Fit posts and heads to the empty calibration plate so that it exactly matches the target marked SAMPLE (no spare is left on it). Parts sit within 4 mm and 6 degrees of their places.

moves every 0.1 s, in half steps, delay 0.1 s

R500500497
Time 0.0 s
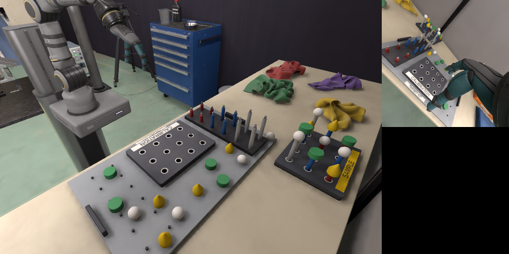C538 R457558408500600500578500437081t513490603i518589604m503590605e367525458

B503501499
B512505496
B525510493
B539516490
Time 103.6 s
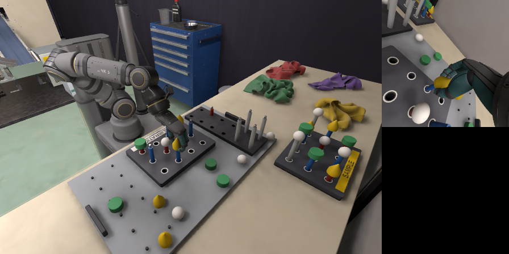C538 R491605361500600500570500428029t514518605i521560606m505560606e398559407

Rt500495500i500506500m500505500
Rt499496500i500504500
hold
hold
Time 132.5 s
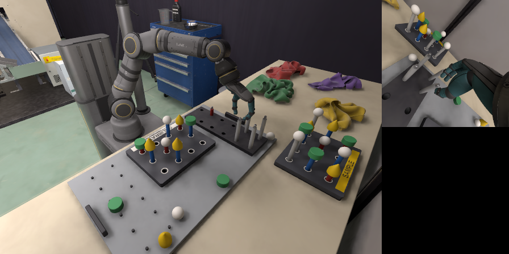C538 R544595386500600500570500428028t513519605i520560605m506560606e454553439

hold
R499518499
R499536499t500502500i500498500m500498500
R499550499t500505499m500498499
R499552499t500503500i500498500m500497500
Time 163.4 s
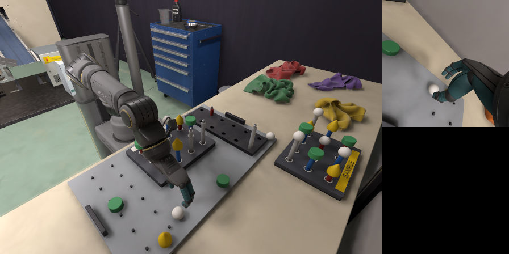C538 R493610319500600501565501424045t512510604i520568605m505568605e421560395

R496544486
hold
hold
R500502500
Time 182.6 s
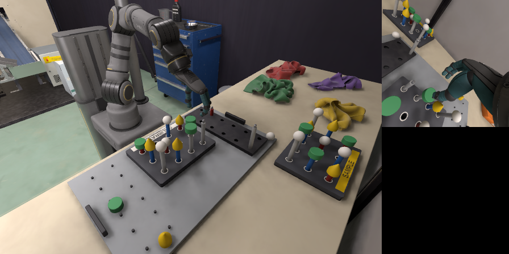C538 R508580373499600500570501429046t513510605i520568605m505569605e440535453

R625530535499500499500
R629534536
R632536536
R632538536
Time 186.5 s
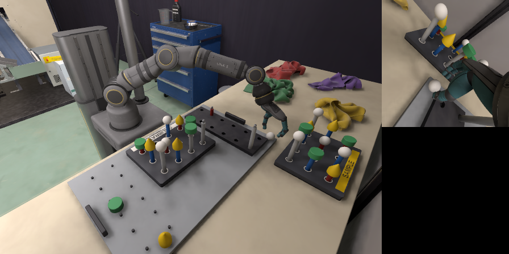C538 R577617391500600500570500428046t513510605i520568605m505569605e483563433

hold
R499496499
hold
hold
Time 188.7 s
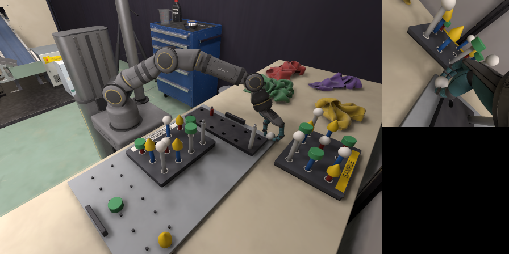C538 R577624391500600500570500428027t513520605i520560605m505559605e482563428

Rt501505499
R499490499
R499472499
R499444499
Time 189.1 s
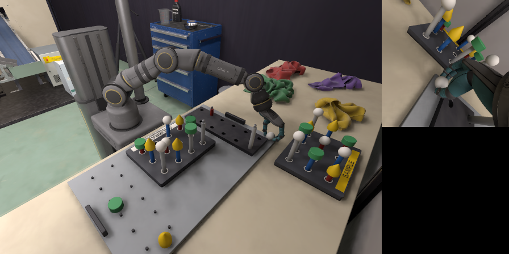C538 R577623391500600500570500428027t513520605i520559605m505559605e482563428

R497414497
R480398495500498500500
R453394490
R419406486500496500500
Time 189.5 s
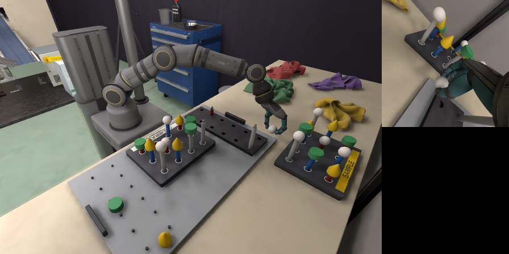C538 R577613391500600500570500428027t513520605i520559605m505559605e480560428

R391422480500496500500
R373440479500496500500
R364454477500496500500
R359462477500494500500
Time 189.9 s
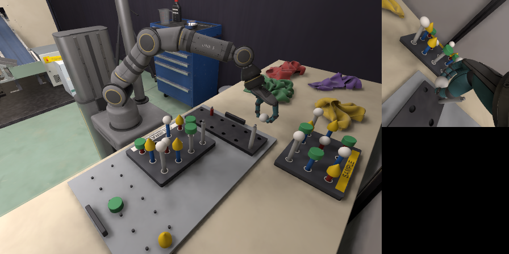C538 R563600389501600500571499430027t513520605i520559605m505559605e467545429

R357466476500494503500
R357468476500494503500
R359468474
R361470474501496501500
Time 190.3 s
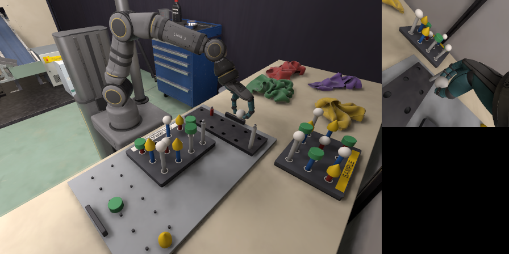C538 R541594386501600500573499432027t513520605i520559605m505559605e447534430

R366476475501496501500
R381486479501496501500
R406500482500496503500
R437506489
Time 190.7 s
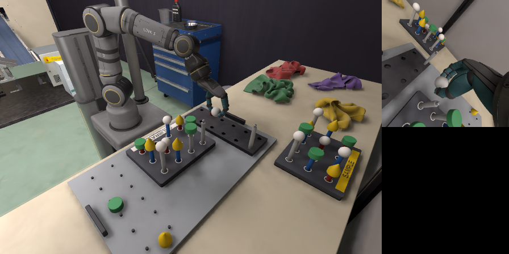C538 R520590383502600500575499434027t513520605i520559605m505559605e427531431

R467508492
hold
hold
hold
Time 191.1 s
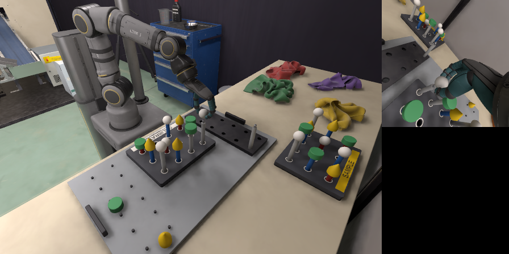C538 R512591382501600500576500435027t513520605i520559605m505559605e421531432

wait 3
R501500499
hold
hold
R500504500
R500508500
R500514500
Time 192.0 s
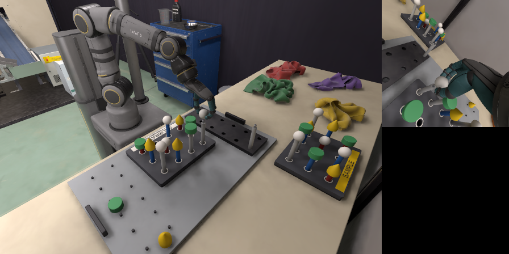C538 R512591382500600500576500435027t513520605i520559605m505559605e421531432

R500516500
R500520500
R500520500
R501520499
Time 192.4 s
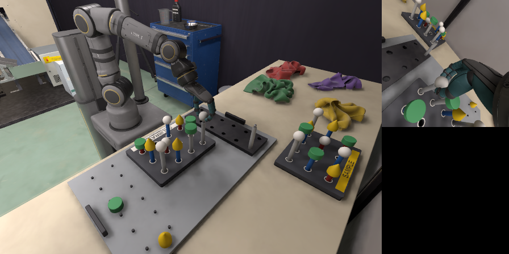C538 R512594382500600500576500435027t513520605i520559605m505559605e421531432

R500518497
R500514497
hold
hold
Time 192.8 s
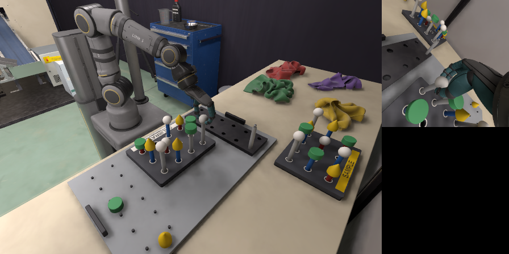C538 R512596382500600500576500435027t513520605i520559605m505559605e422531432

hold
Rt500503500i499499500m500499500
Rt500499500i500500501m500500501
Ri500501500m500501500
Rt500498500i500502500m500502500
Rt500498500i500503500m500503500
Rt500497500i500503500m500503500
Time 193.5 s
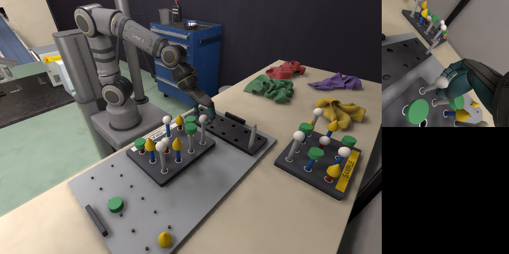C538 R512597382500600500576500435030t513518605i520561605m505560605e422531432

Rt500495500i500504500m500505500
Rt500496500
hold
hold
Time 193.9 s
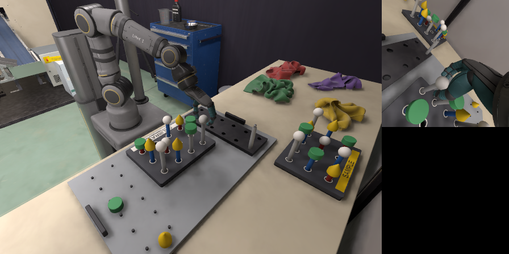C538 R512597382500600500576500435040t513513605i520565605m505566605e422531432

R499488499
R499470499
R485446492t500495500i500505500m500505500
R461426484500498500500t500490500i500511500m500510500
R434420472500496500500t500485500i500515500m500515500
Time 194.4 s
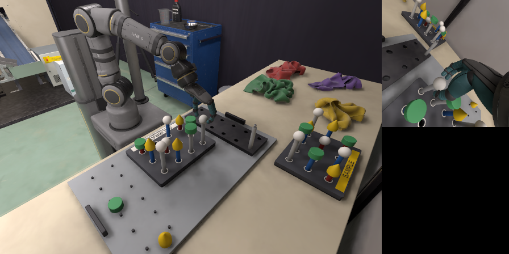C538 R511593382500600500576500435042t513512605i520567605m505567605e421531432

R408426462t500483499i500516500m500517500
R390438454500496500500t500486498m500514499
R381448449500496500500i500507498
R377456448501494501500t500496499m500504500e418530504
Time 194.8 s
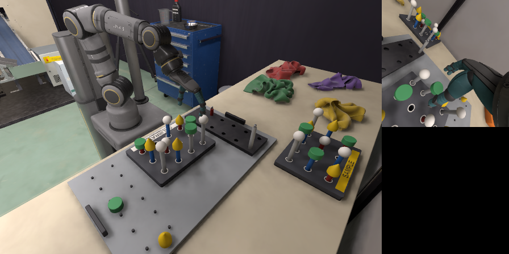C538 R499581378501600500577499436080t513493604i520586605m506586606e410533433

R377460448501494501500
R376462449501494501500i500503499
R376462449501494501500
R379462449
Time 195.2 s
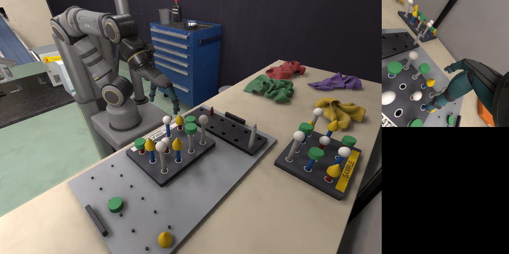C538 R480575370501600500579499439081t513489603i520586605m506590605e398537434

R383464451500494503500
R397470455
R419476464499496501500
R445484477
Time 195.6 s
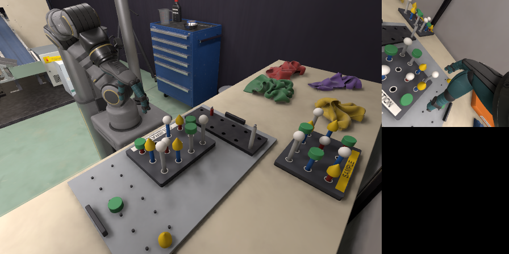C538 R461569363501600500581500441081t513489603i520588605m506590605e390542435

R471490487
hold
hold
R500500497
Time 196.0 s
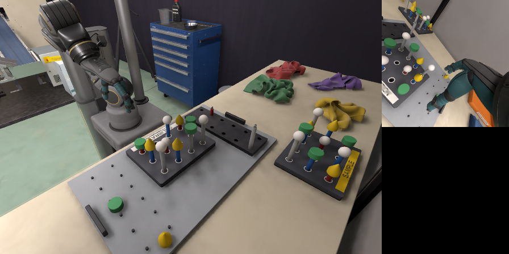C538 R454567361501600500581499442081t513489603i520588605m506590605e388543435

hold
hold
hold
hold
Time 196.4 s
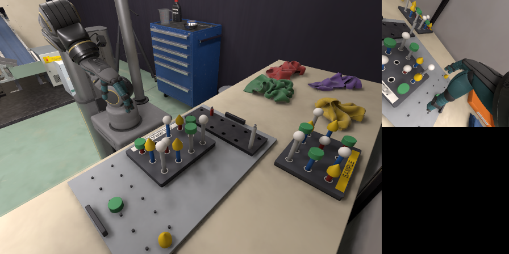C538 R453567361500600500581500442081t513489603i520588605m506590605e388543435

hold
hold
hold
hold
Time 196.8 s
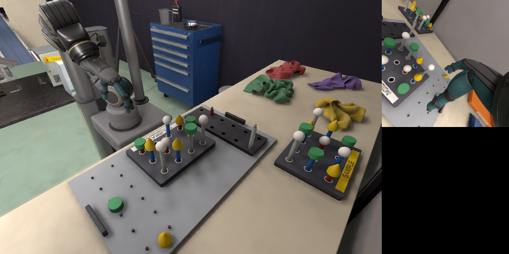C538 R453567361500600500581500442081t513489603i520588605m506590605e388543435

done
